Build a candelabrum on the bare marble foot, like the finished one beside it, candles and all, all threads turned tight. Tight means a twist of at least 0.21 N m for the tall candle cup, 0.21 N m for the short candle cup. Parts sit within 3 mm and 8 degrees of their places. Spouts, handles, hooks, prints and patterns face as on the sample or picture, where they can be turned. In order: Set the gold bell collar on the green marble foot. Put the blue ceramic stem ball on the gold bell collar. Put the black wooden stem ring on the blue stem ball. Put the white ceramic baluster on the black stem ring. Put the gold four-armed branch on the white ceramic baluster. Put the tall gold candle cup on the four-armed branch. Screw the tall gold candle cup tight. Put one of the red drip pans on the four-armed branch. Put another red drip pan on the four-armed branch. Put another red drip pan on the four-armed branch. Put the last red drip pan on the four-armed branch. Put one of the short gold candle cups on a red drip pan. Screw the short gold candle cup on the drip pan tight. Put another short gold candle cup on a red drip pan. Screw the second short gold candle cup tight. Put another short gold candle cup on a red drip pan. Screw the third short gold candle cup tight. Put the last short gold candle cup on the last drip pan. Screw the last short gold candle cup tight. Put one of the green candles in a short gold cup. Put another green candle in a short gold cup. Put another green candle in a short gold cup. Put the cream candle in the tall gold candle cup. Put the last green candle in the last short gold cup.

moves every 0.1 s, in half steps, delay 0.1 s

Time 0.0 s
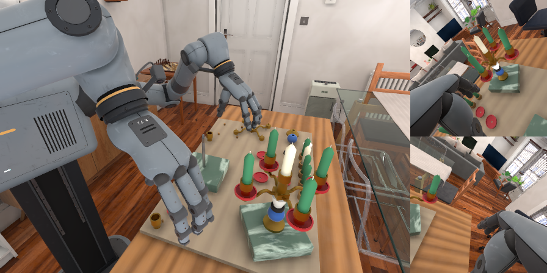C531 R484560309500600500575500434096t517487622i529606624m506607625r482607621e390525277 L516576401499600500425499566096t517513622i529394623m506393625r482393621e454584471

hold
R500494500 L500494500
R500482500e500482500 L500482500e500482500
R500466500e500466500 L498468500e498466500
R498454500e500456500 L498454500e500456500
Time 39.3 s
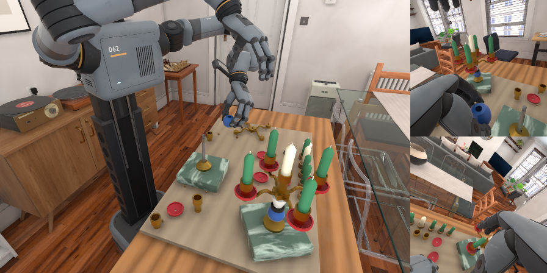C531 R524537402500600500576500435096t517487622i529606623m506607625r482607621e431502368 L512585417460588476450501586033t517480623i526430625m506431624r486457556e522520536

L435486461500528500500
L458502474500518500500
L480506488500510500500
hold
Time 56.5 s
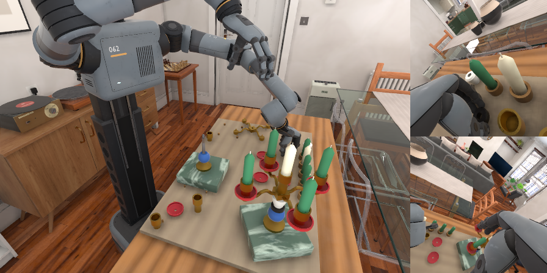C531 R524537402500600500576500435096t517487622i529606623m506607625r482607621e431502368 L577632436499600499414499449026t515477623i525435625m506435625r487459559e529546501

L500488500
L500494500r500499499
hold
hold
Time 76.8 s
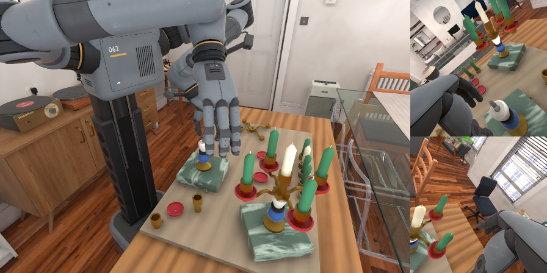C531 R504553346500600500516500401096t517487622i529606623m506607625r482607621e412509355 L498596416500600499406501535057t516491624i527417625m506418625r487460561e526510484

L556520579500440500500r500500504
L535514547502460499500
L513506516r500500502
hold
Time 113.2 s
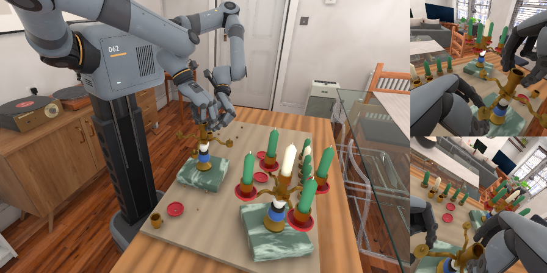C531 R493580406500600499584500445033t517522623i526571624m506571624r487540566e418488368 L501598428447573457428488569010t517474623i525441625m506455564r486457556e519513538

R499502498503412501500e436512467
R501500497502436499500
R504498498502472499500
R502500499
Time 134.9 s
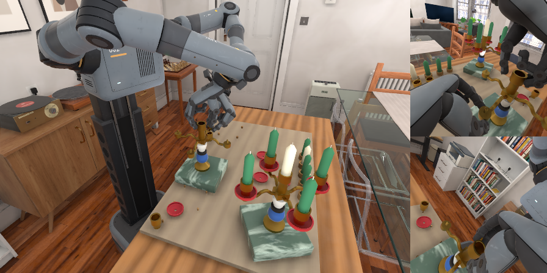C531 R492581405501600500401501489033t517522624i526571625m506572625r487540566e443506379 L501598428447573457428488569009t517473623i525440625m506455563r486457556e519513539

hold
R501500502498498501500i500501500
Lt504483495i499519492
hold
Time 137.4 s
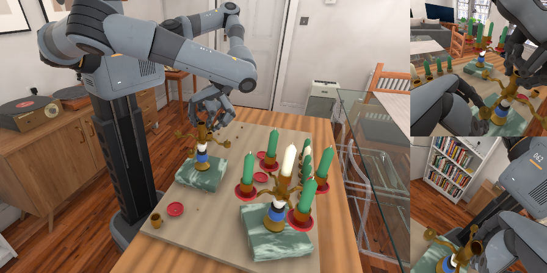C531 R492581407500600500407500537018t515530623i525567625m506560622r487540559e439509373 L501598428447573457428488569009t516473623i525440625m506455563r486457556e519513539

Rt503510498i499494499m500498500r500500499 Lt501494499i499507498
R496498493t500499500i500501500m500501500r500499501 Lt500501500i500499500
Ri500501500m500501500 Lt500501500
Rt500499500i500502500m500502500 Lt500502500i500499500
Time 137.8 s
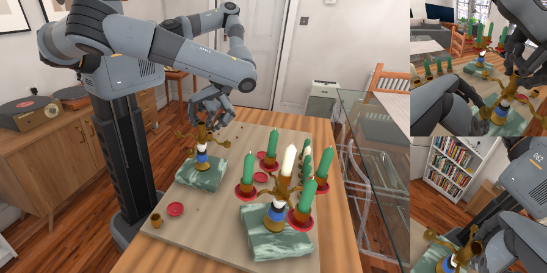C531 R492581406500600500407500538020t514528623i525568625m506561623r487541558e439509373 L500598428447573457428488569010t516474623i525439625m506455563r486457556e519513539

R497498495t501499500i500502500m500502500 Lt500502500i500499500
Rt501496500i500504500m500505500r500500501 Lt500505500i500496500m500500501r500500501
R496486497t502489500i501509500m500514501r500500504 L504494507t500510500i501486499m500501505r500501505
R496472497t502484500i501513500m500522501r500500505 L511486517t501514500i502483499m500500507
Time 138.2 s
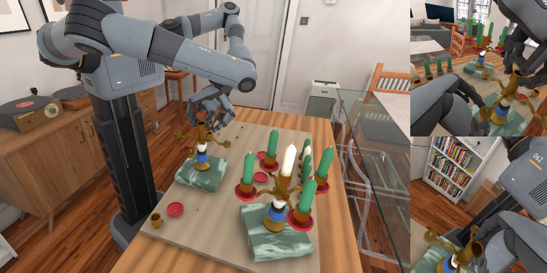C531 R492581406500600500407500538027t515525623i526572625m506566623r487540560e439509373 L500598428447573457428488569016t516477623i525435625m506455563r486458557e519513539

R498466501t501482500i502516500m500523501r500500505 L518482522t501517500i502481499m500499507r500501505
R498472496t501482500i502517499m500519500r500500504 L519488520502498499500t500518500i501483500m500500506r500501505
R493482486500498500500t500482500i502518499m500516500 L523500515504492495500t500516501i501483500m500501505r500501505e493480499
R490490476t500486500i501513500m500511500 L526504507505488493500t500514500i501485500e499476489
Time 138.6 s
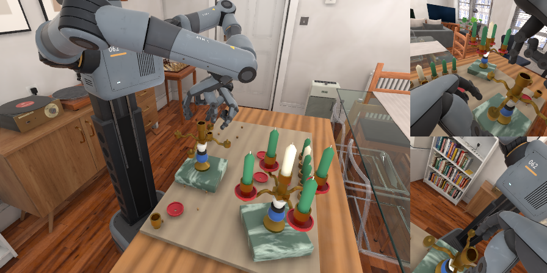C531 R491574405500600499407501537071t516504624i528591625m506591624r487540566e438506373 L504595433448574457427488567047t517497624i527413625m506456572r487459564e515512544

R487492471t500492500i501506500 L529502503507486492500m500500502
R487492471 L527504504508484494500t500502499r500500501
R486492473500498500500e484488490 L530506507509482491500
R477496455e473486482 L548520507520470486500
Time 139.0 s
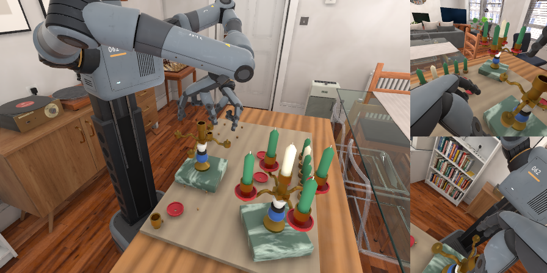C531 R488573399501600500407501536091t516493624i528600625m506600624r487540566e434504370 L511596434457579456419489558062t517507624i528400625m506456574r487460566e515509544

R467502431498496501500 L563532499526456480500
R464518415 L547522492519464484500
R463540414500496500500 L521506492509484491500
R465558428500496500500
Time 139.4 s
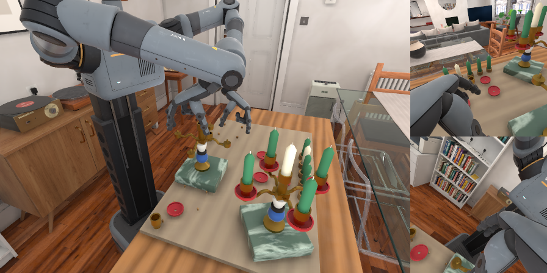C531 R482575384500600499406501534091t516493624i528600625m506600624r487540566e427503365 L522602434477588459407492535062t517507623i528400625m506456575r487460567e519509537

R472572445500496500500
R478582457
R482588460498496501500
R484592459
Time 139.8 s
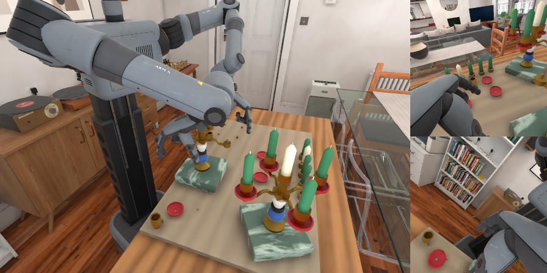C531 R476591372501600500405501532091t516493624i528600625m506600624r487540566e422510360 L522601434478589460407492535062t517507623i528400625m506456575r487460567e520509536

R483590462500496500500e506542495
R483586466e508538498
R486578473 L498500501
R492562484499498498500
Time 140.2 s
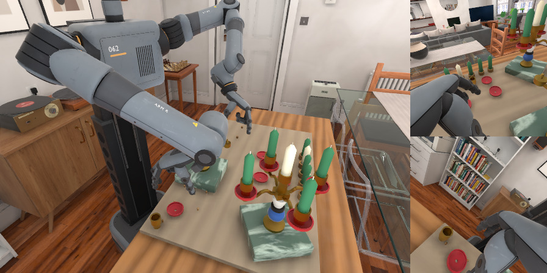C531 R472611363500600500404500529090t516493624i528600625m506600624r487540566e424519358 L522602434478589460407492535062t517507623i528400625m506456575r487460567e520509536

R496548493
R498528496
hold
hold
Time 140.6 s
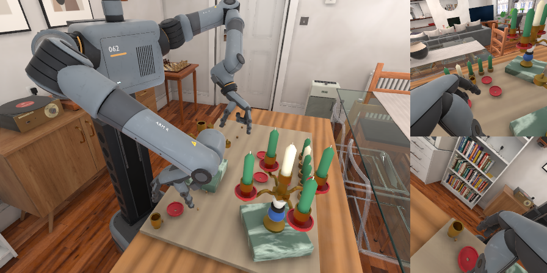C531 R471620362500600500404500528090t516493624i528600625m506600624r487540566e425525359 L522602434478589460407492535062t517507623i528400625m506456575r487460567e520510536

hold
hold
hold
L502500499
hold
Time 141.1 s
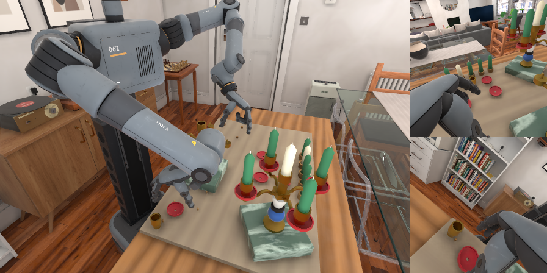C531 R471620362501600499404501528090t516493624i528600625m506600624r487540566e425525359 L522602434478589460407492535062t517507623i528400625m506456575r487460567e520510536

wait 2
Lt500501500m500500502
Lt500502500i500498500m500497518
Lt500504499i500495499m500481538
Lt500505499i501494499m500448546
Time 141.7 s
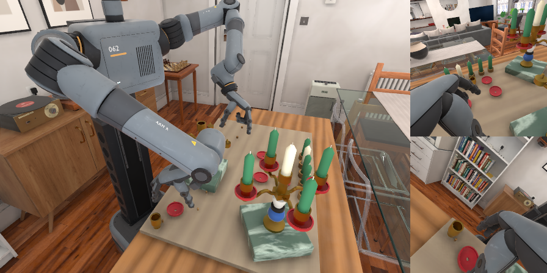C531 R471620362501600499404501528090t516493624i528600625m506600624r487540566e425525359 L522602434478589460407492535063t517508623i528400625m506456579r487460567e520510536

Lm500445533
Lm500460513
Lm500479500
hold
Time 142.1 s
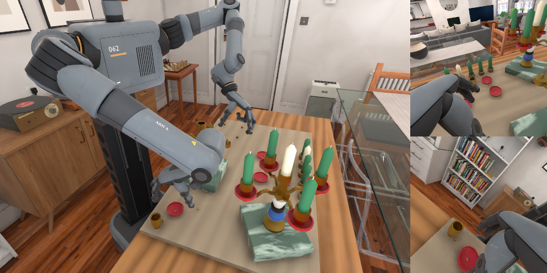C531 R471620362501600499404501528090t516493624i528600625m506600624r487540566e425525359 L522602434478589460407492535096t516513622i529394623m506403626r487460567e520510536

L502500499500498500500t500499501i499505502m500499499
L521510496509494495500t500496501i499506501m500504499
L545524495520488490500m500505500
L570536491531482486500i500502500m500501500
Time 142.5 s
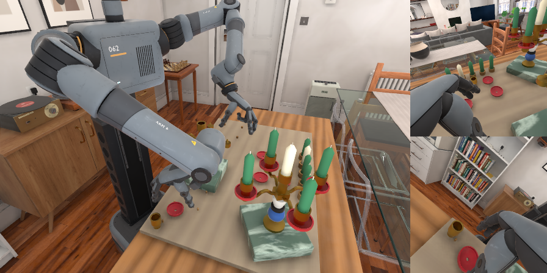C531 R471620362501600499404501528090t516493624i528600625m506600624r487540566e425525359 L524603434480590462406493533096t517512622i529398625m506397625r487460567e521510534

L587544489540476482500t500491503i500504501m500504501r500500498
L588548489541476484500t500499500i500500501m500501500r500501500
L582552489540478486500t500495501i500502500m500503500r500500499
L558550495529484490500t500493502i500504501m500504500r500500497
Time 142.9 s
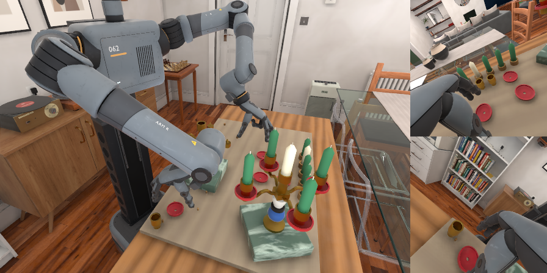C531 R471620362501600499404501528090t516493624i528600625m506600624r487540566e425525359 L542612433494599486401497516087t517505624i528401625m506401625r487460566e528513517

L530544498514492493500t500489503i500506501m500506501r500500497
L513528503t500503499i500497499m500497500r500500502
L504510503502500499500r500500503
Lt500509498
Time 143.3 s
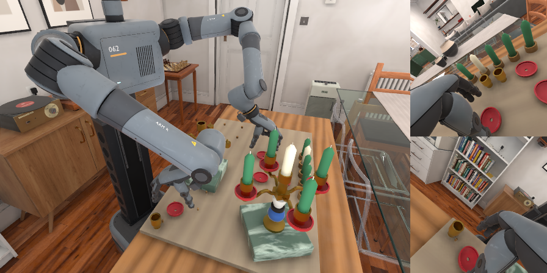C531 R471620362501600499404501528090t516493624i528600625m506600624r487540566e425525359 L550622433500600500400500509077t517498626i528405626m506405625r487460564e530518505

hold
L499500498t500499500i500502500m500501500
L504516498t500492500i499508500m500507500
L506534499t500489500i499512500m500512500
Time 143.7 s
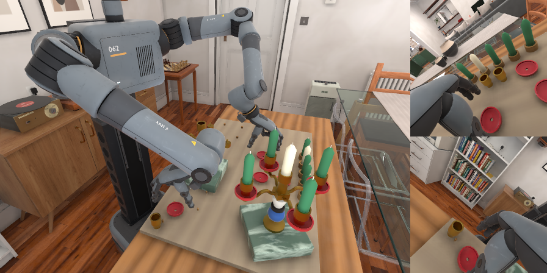C531 R471620362501600499404501528090t516493624i528600625m506600624r487540566e425525359 L550622433500600500400500509090t517507624i528401625m506399625r487460566e530518505

L507544501t500490500i499512500m500512500
L504542500t500490500i499512500m500512500
L502530499t500490500i499512500m500512500
L500516500t500490500i499512500m500512500
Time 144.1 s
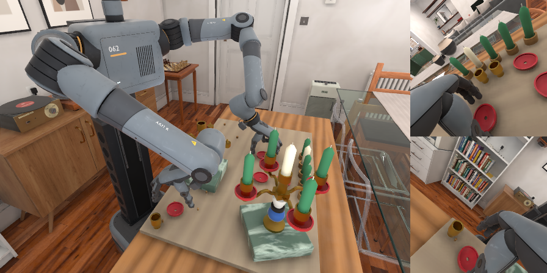C531 R471620362501600499404501528090t516493624i528600625m506600624r487540566e425525359 L552630433500600500400500509064t517494624i527415625m506413625r487460566e531523502

L498506501t500491500i500505500m500505500
Lt500491500i500504500m500505500
Lt501500500m500501500
Lt501490498i499508498m500506498r500500498
